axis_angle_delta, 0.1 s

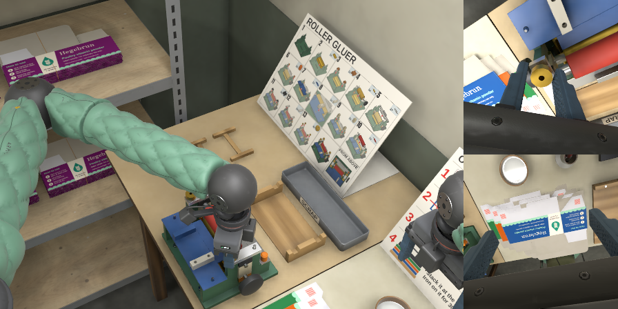R 752 2 303, 0 0 -100, 0 -100 0, 110. L 546 297 140, 0 0 -100, 66 75 0, 31. Base. Camera 226 -247 1103, 35 59 -73, 87 -49 1

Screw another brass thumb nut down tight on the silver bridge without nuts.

right position: 0.0 0.0 0.0
left position: -0.1 -0.1 0.0; rotation: -0.04 0.02 1.00 0.7; gripper: 3.4
base: 0.0 0.0 0.0
